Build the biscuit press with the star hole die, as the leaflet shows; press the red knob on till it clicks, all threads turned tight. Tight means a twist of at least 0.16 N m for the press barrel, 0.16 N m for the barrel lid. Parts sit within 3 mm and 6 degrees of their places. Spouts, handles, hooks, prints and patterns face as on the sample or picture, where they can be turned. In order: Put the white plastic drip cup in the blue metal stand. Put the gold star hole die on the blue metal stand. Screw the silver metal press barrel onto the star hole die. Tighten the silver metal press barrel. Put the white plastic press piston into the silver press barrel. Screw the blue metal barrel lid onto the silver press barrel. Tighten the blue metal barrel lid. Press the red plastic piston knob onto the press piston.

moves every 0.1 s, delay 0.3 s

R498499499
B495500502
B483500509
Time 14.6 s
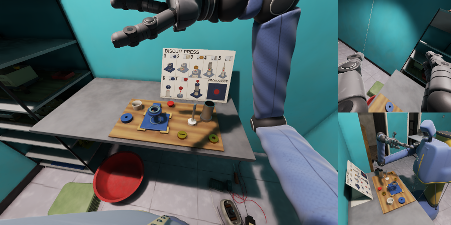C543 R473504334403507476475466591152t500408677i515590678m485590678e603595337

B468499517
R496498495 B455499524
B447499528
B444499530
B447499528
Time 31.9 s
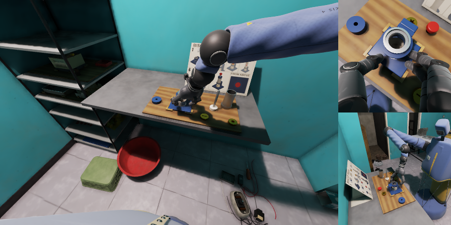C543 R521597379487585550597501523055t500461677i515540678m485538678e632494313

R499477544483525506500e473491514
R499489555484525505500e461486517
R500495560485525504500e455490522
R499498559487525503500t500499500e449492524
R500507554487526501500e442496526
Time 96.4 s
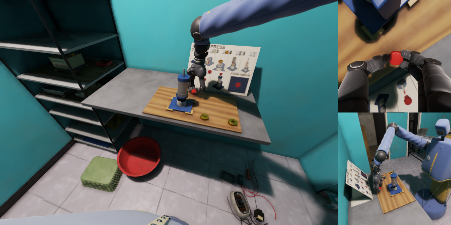C543 R542603421500600500448500586026t500476675i515525677m485525677e592482326

R482447479t500523490i500480493m500481493e491471482
R481445477499501500500e490471481
R481444478e489472481
R481445478e487473480
R480444477e486473479
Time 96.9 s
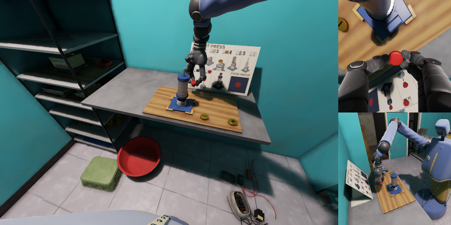C543 R536581413500600501448499585026t500476675i515525678m485524677e590467316

R479445475e485473479
R478448475499501500500e485475479
R478461474e488481483
R479476475e493488488
R484493481
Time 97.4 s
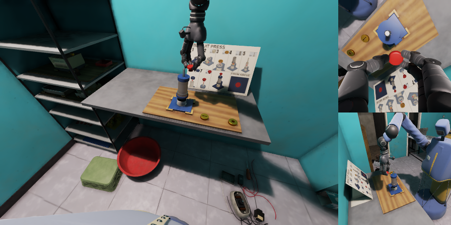C543 R525550400500600501449499586026t500476675i515525678m485524677e584452304

R489504488t500522491i500481493m500482494
R495506495
R497502498
hold
hold
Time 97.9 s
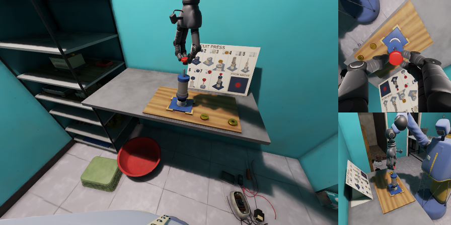C543 R518545392500600500449500586026t500476675i515525678m485524677e584449301

hold
hold
R499505499t500530486i500475490m500476491
R499510499t500532485i500473489m500474490
R499511500
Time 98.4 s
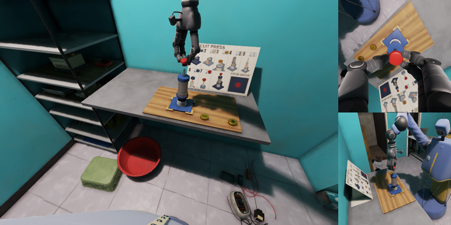C543 R518546392500600500449500586026t500476675i515525678m485524677e584449301

R499509500m500474490
R499508500
R499508499
R499508499
R499508498t500530486i500474490
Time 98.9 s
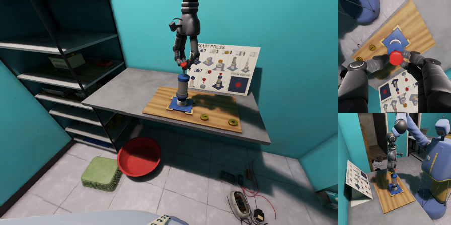C543 R518551392500600500450500586026t500476675i515525677m485524677e586451303

R499510498
R500513499
R500516499t500532485i500473490e502507506
R500518499e502507506
hold
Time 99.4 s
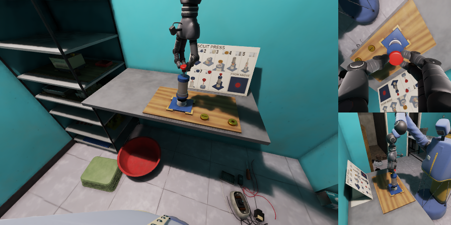C542 R518553392499600501449499586025t500476675i515524677m485524677e588453305

hold
R500513500
R499508500
R499503500
R499499499t500525489i500479493m500480493
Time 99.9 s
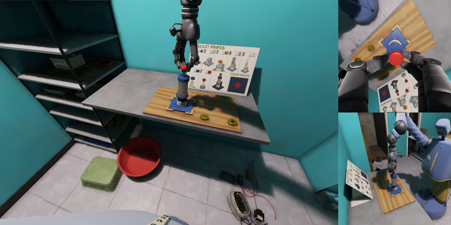C542 R519553393499600501449499586025t500477675i515525677m485524677e588453305

R499499499499499499500t500509497i500493498m500493498
R498498499t500499500i500501500m500501500
R498491499t500498500i500502500m500502500
R499482498t500498500i500503500m500503500
R500472494t500497500i500504500m500504500e494487488
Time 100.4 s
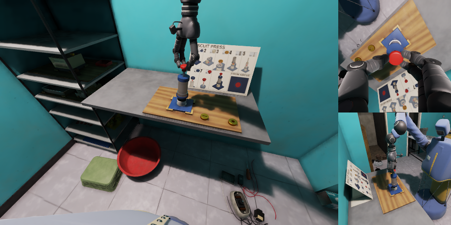C543 R518552392500600500449500586029t500474676i515526678m485526677e586452304

R501467487500501500500t500495500i500504500m500504500e492480479
R503465475t500487501i500512501m500512501e500477471
R505467466t500488501e509480469
R506474469i500508500
R504483479t500496500
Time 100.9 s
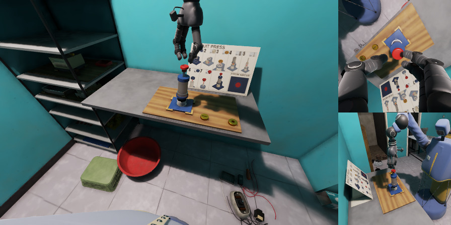C543 R520537385500600500449500586048t500465676i515535678m485535678e584444294

R500492491t500498500m500502500
R498498497
hold
hold
hold
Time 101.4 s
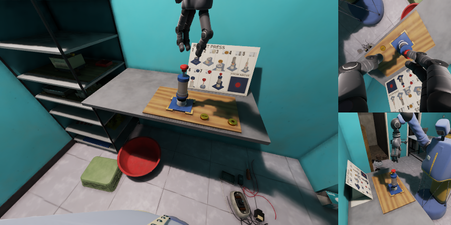C543 R521531377500600500449500586059t500459676i515540678m485540678e588439286

hold
hold
hold
hold
hold
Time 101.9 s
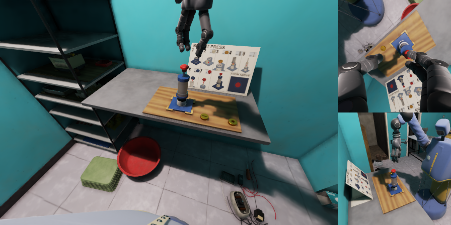C543 R521531377500600499449500586059t500458676i515540678m485540678e588439286

hold
hold
hold
hold
hold
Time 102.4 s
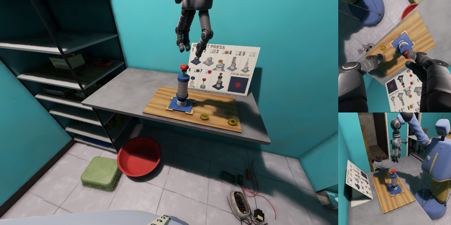C543 R521531377500600499449500586059t500458676i515540678m485540678e588439286

done
